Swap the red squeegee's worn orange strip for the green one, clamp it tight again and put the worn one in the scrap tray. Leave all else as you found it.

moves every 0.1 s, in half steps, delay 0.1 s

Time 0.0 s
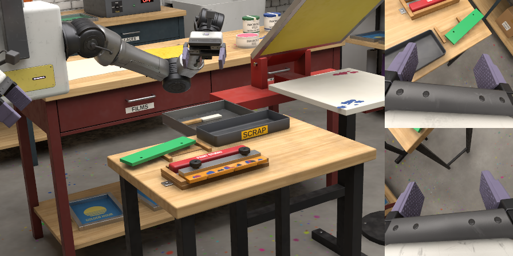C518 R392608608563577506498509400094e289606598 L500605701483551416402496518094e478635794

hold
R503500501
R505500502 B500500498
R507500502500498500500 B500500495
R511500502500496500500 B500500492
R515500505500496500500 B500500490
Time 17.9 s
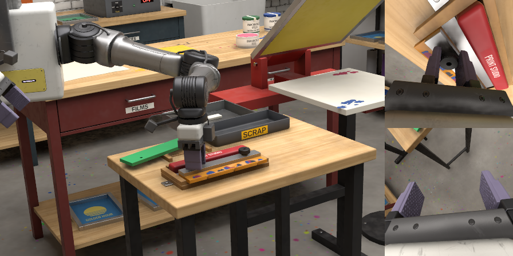C518 R391608608563577505497509400094e288606615 L492646604500600500506500600026e497607685

L500500500497388499500
L500500500497388499500
L500500500497388499500
L499500498497388499500
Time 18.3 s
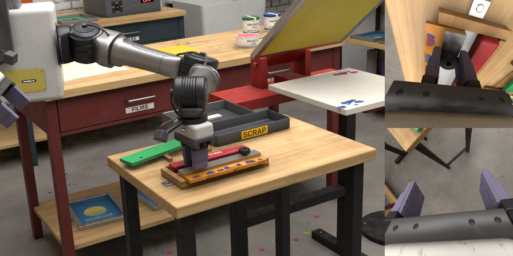C518 R391608608563577505497509400094e288606615 L492645604500600501430499571026e497608685

L499500498497388499500
L499500498497388499500
L499500498499388496500
L500500500499388496500
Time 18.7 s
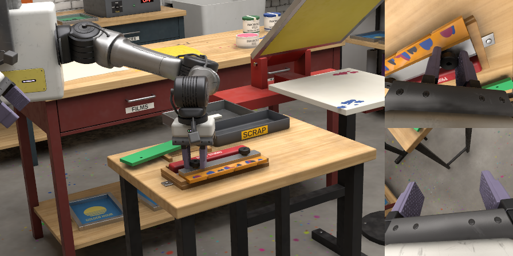C518 R391608608563577505497509400094e288606615 L492645604499600500400499496026e496610685

L502500499499388498500
L502500499499388498500
L502500499499388498500
L502500499499386498500
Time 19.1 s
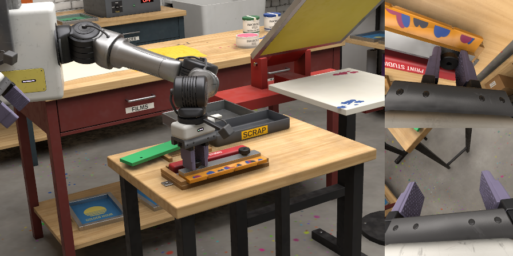C518 R391608608563577505497509400094e288606615 L492645604500600500436500423026e496612685

L502500499499388498500
L502500499499388498500
L502500499499388498500
L502500499499388498500e499500498
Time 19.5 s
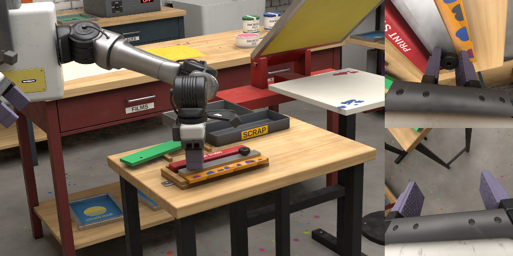C518 R391608608563577505497509400094e288606615 L492645604500600500514500401026e495614684

L502500499499388498500
L502500499499388498500
L502500499499396498510
L502500499499434498508
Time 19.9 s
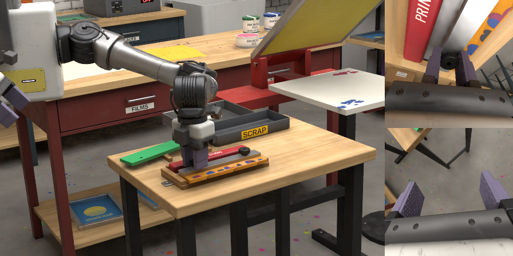C518 R391608608563577505497509400094e288606615 L492645604500600500581500442026e495615684

hold
L500500500
L498500501500508500500
L498500501500546500500
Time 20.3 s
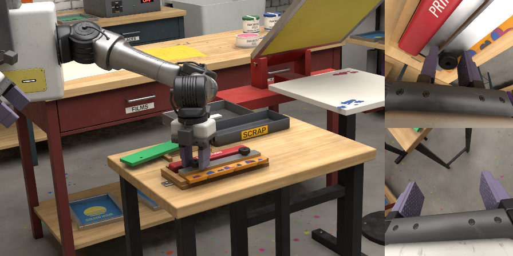C518 R391608608563577505497509400094e288606615 L492645604500600500586500449034e495615684

L500500500500588500500
L500500500500608500500
L500498500502612499500
L500498500502612499500
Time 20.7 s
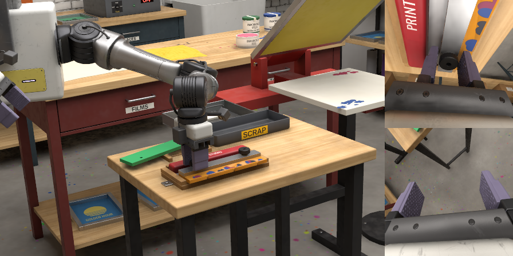C518 R391608608563577505497509400094e288606615 L492645604501600500530500405034e495613684

L500500500501612502500
L500500500501612502500
L500500500500612500500
L500500500500610500500
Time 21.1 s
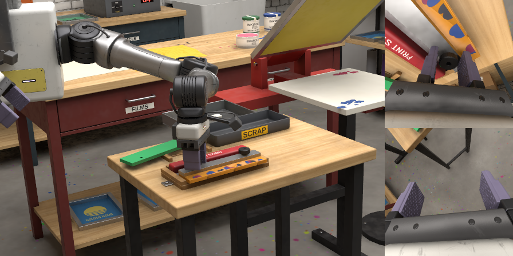C518 R391608608563577505497509400094e288606615 L492645604500600500450500414034e496611685

L500500500502612499500
L500500500502612499500
L500500500501612502500
L500500500501612502500
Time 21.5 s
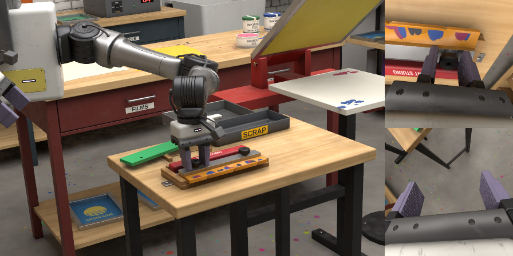C518 R391608608563577505497509400094e288606615 L492645604500600500402500479034e497609685

L500500500500612500500
L500500500500610500500
L500500500502610499500
L502500499502612499500
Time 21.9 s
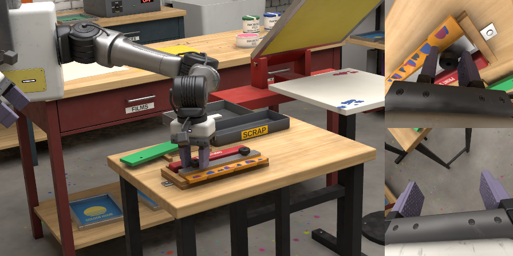C518 R391608608563577505497509400094e288606615 L492645604501600500419500558034e497608685

L500500500501612502500
L500500500501612502500
L500500500500612500500
L500500500502612499500
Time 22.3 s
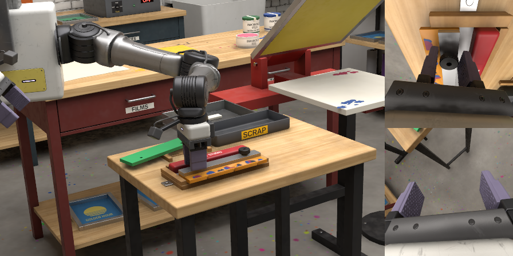C518 R391608608563577505497509400094e288606615 L492645604500600500489500599034e498606685

L500500500502612499500
L500500500501612502500
L500500500501612502500
L500500500502612499500
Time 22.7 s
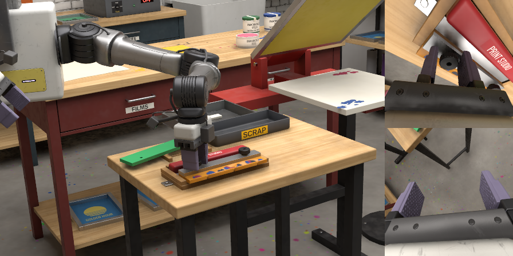C518 R391608608563577505497509400094e288606615 L492645604500600500566500575034e498605685

L500500500502604499500
L500500500500566500500
hold
hold
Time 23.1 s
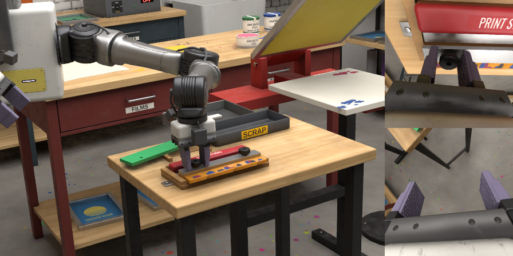C518 R391608608563577505497509400094e288606615 L492645604500600500594500534034e498605685

L500500500500500500480
hold
hold
hold
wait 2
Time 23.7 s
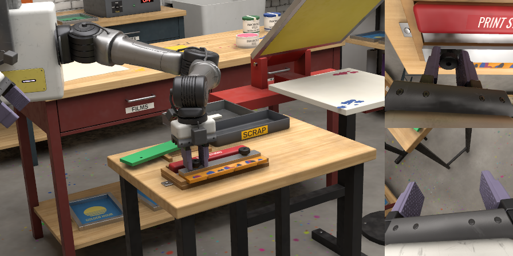C518 R391608608563577505497509400094e288606615 L492645604500600500594500534027e498605685

hold
hold
L500500500500454500500
L500500500500408500500
L500500500500388500500
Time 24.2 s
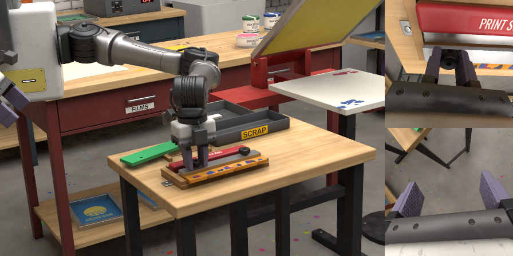C518 R391608608563577505497509400094e288606615 L492645604500600500584500555026e498605685

L500500500500388500500
L500500500499388498500
L500500500497388499500
L500500500497388499500
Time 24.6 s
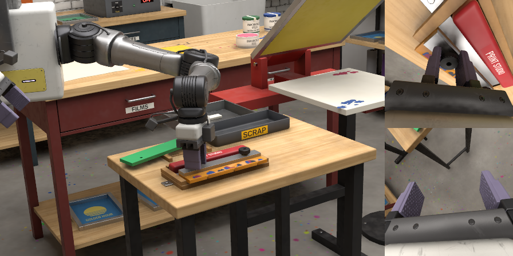C518 R391608608563577505497509400094e288606615 L492645604500600500516500599026e497606685

L500500500497388499500
L500500500497388499500
L499500498497390499500
L499500498497390499500
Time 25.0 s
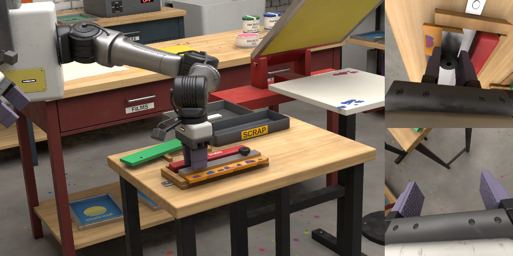C518 R391608608563577505497509400094e288606615 L492645604500600501438499578026e497608685

L499500498497388499500
L499500498497388499500
L500500500499388496500
L500500500499388496500
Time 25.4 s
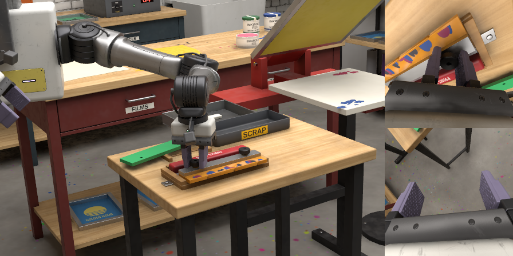C518 R391608608563577505497509400094e288606615 L492645604499600500400499507026e497609685

L499500498499388498500
L499500498499388498500
L499500498499388498500
L500500500499388498500
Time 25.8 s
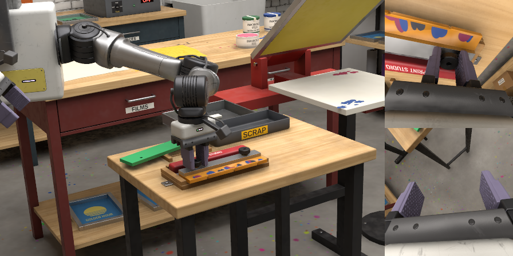C518 R391608608563577505497509400094e288606615 L492645604499600500428500430026e496611685

L502500499499388498500
L500500500499390498500
L500500500499390498500
L500500500499388498500
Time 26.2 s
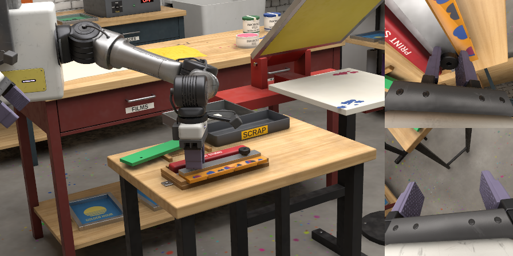C518 R391608608563577505497509400094e288606615 L492645604500600500503500400026e496613685

L500500500500388500500
L500500500500388500500
L500500500499396498510
L500500500500434500508
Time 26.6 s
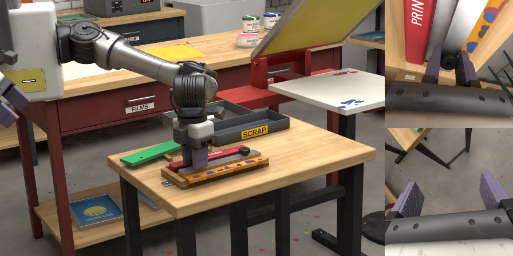C518 R391608608563577505497509400094e288606615 L492645604500600500576500434026e495615684

L500500500500474500500
hold
hold
hold
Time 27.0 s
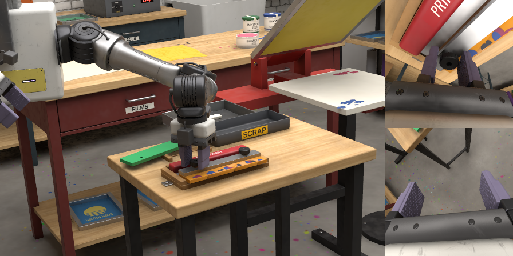C518 R391608608563577505497509400094e288606615 L492645604500600500587500451034e494616684

L500498500500508500500
L500500500500548500500
L500500500500588500500
L500500500500608500500
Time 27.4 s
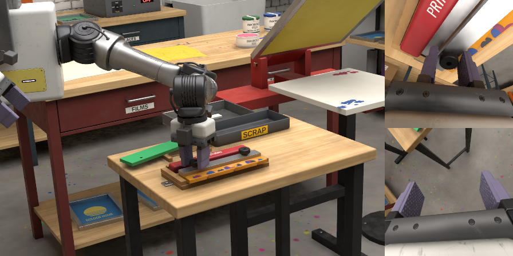C518 R391608608563577505497509400094e288606615 L492645604500600500573500432034e495615684

L500500500500612500500
L500500500502612499500
L500500500503612501500
L500500500501612502500
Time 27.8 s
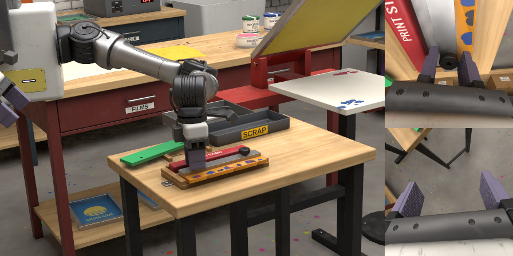C518 R391608608563577505497509400094e288606615 L492645604501600500499500400034e496612684

L502498499500612500500
L500500500500612500500
L500500500502610499500
L500500500500610500500
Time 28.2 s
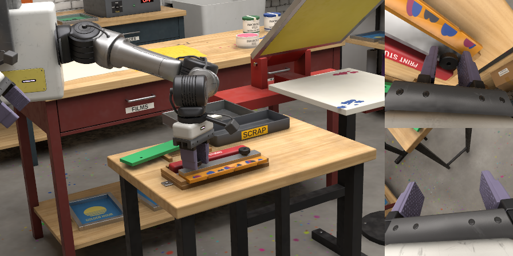C518 R391608608563577505497509400094e288606615 L492645604500600500425500433034e496610685

L500500500501612502500
L500500500503612501500
L500500500502612499500
L500500500500612500500
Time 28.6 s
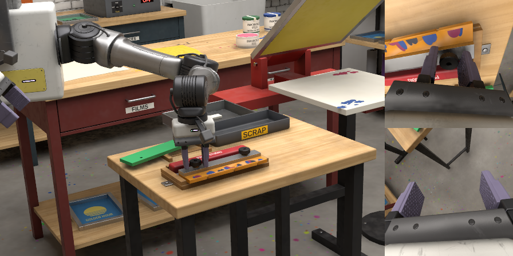C518 R391608608563577505497509400094e288606615 L492645604500600501401500510034e497609685

L500500500501612502500
L500500500501612502500
L500500500500612500500
L500500500500612500500
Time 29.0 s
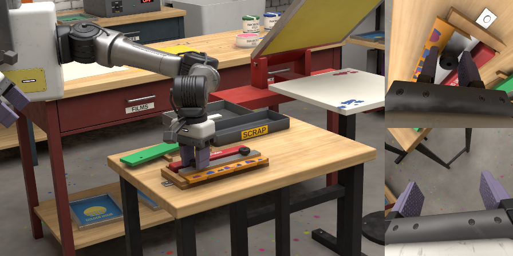C518 R391608608563577505497509400094e288606615 L492645604500600500441500581034e497607685

L500500500502612499500
L500500500502610499500
L500500500501610502500
L500500500501612502500
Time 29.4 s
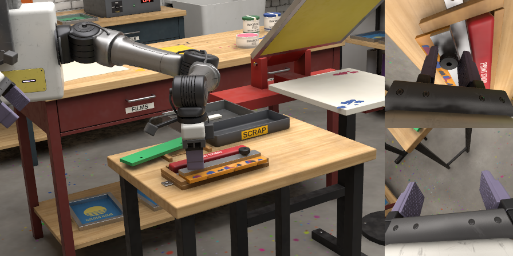C518 R391608608563577505497509400094e288606615 L492645604501600500520500598034e498606685

L500500500500612500500
L500500500502612499500
L500500500502604499500
L499500498500566500500
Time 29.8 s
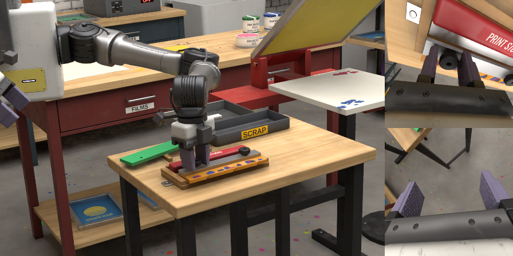C518 R391608608563577505497509400094e288606615 L492645604501600500586499552034e498605685

L500500500500524500500
hold
L500500500500500500480
hold
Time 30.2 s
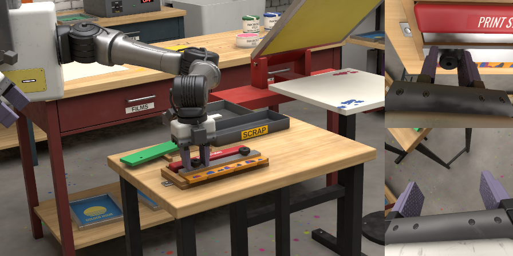C518 R391608608563577505497509400094e288606615 L492645604501600500594499534034e498605685

hold
hold
hold
hold
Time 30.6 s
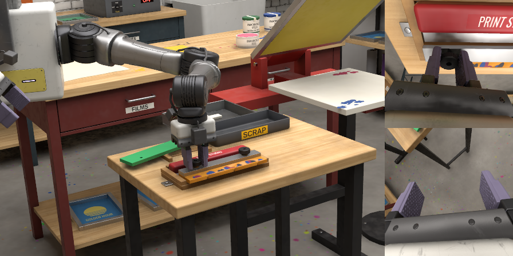C518 R391608608563577505497509400094e288606615 L492645604501600500594500534026e498605685

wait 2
L500500500500454500500
L500500500500408500500
L500500500500390500500
L500500500498388501500
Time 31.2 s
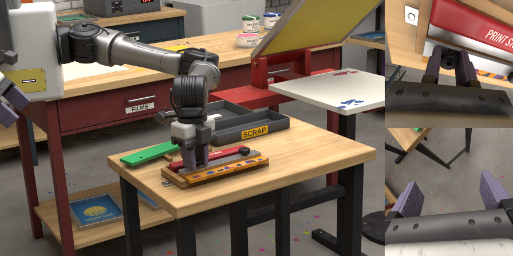C518 R391608608563577505497509400094e288606615 L492645604500600500564499577026e498605685

L500500500498388501500
L500500500499388498500
L500500500497388499500
L500500500497388499500
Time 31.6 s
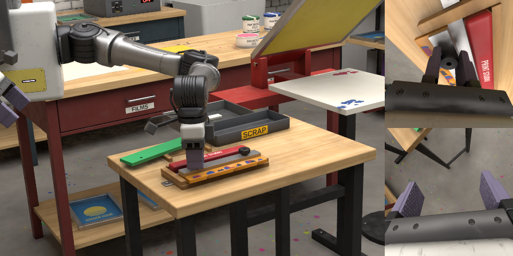C518 R391608608563577505497509400094e288606615 L492645604500600500485500599026e497607685

L500500500497388499500
L499500498497388499500
L499500498497388499500
L499500498497388499500
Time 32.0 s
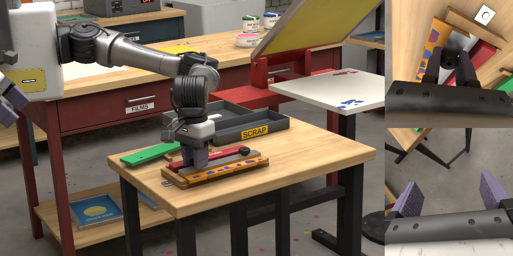C518 R391608608563577505497509400094e288606615 L492645604500600501417499555026e497608685

L499500498497388499500
L499500498497388499500
L499500498499388496500
L501500497499388496500
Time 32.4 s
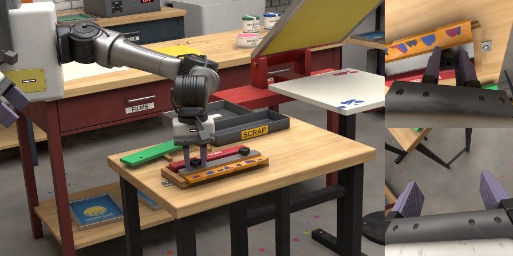C518 R391608608563577505497509400094e288606615 L492645604499600500403500476026e496610685

L501500497499388498500
L502500499499388498500
L502500499499388498500
L502500499499388498500
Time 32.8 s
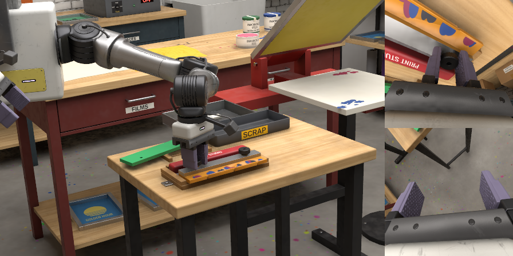C518 R391608608563577505497509400094e288606615 L492645604499600500453500412026e496612685

L502500499499388498500
L502500499499388498500
L502500499499388498500
L502500499499388498500e499500498
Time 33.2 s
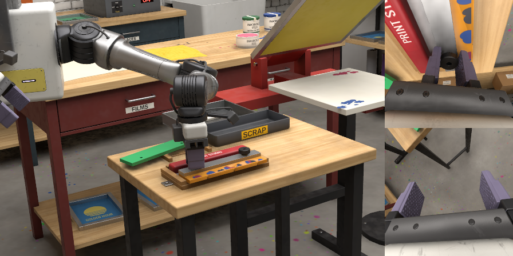C518 R391608608563577505497509400094e288606615 L492645604500600500534500406026e495614684

L502500499499388498500
L502498499499396498510
L500500500499434498508
hold
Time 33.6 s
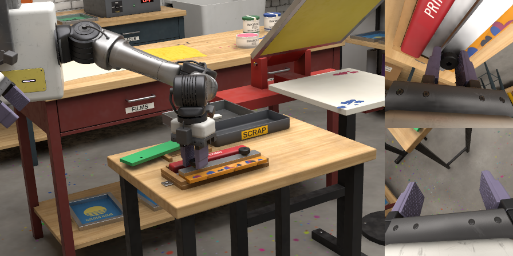C518 R391608608563577505497509400094e288606615 L492645604500600500586500449026e495615684

L500500500500496500500
hold
hold
L500500500499508498500
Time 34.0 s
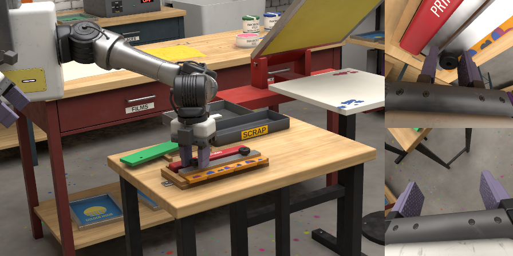C518 R391608608563577505497509400094e288606615 L492645604500600500587500451034e495615684

L502500499500546500500
L500498500500586500500
L500498500500606500500
L500500500500610500500
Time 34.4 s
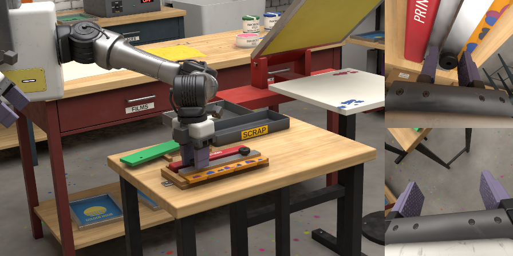C518 R391608608563577505497509400094e288606615 L492645604501600500550500413034e495613684

L500502500503610501500
L500500500502608499500
L500498500500608500500
L501500502501610502500
